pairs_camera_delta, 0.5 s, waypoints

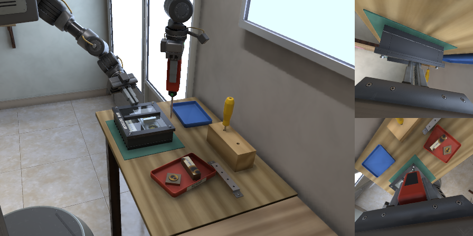R -11 -136 1027, -7 86 50, -10 49 -86, 42. L -167 -62 1240, 53 77 -35, 78 -28 56, 6. Base. Camera 658, 6 -86 -50

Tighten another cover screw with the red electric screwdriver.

R: position x=-1 y=+16 z=+11 rotation rx=+0.3 ry=+0.2 rz=-0.4 grip=-10 | L: position x=-2 y=+5 z=+4 rotation rx=+0.7 ry=-0.5 rz=+0.6 grip=+2 | base forward=+0 left=+0 turn_left=+0.0
